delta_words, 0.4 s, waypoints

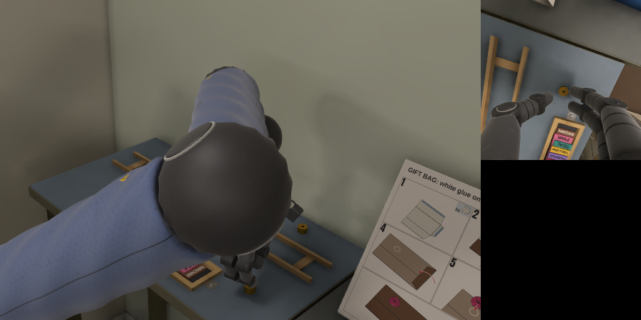R 50 725 908, 1 100 -1, -49 -1 -87, 27, tips 0 -25 176, 15 24 178, -15 24 178. Base. Camera 775, 2 48 87, 100 -4 0

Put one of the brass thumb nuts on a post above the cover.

R right 4 down 10 near 2 tipaway 0 open 1t500500500i500501500m500500500 B500500500
